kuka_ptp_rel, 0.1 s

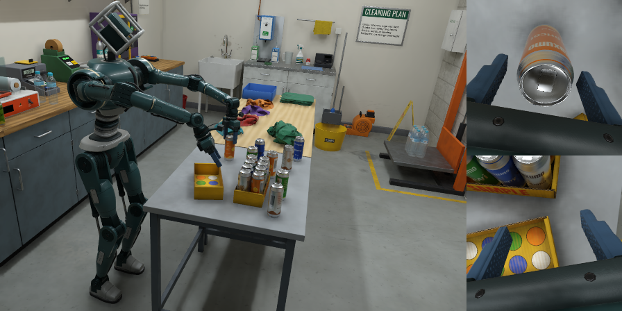R joints 102 29 -122 78 -92 39 32, 647 -156 1018, 49 17 -85, 37 -93 3, 80. L joints 78 43 -89 69 -95 79 80, 559 309 945, 0 -1 -100, 80 -60 1, 80. Torso joints 487. Base. Camera 1101 -1555 1659, -25 89 -39, 95 29 7

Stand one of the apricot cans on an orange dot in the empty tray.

L: PTP_REL {A1 -0.21, A2 -0.16, A3 -0.04, A4 -0.30, A5 -0.03, A6 -0.19, A7 -0.13}
L: GRIP(40.0)
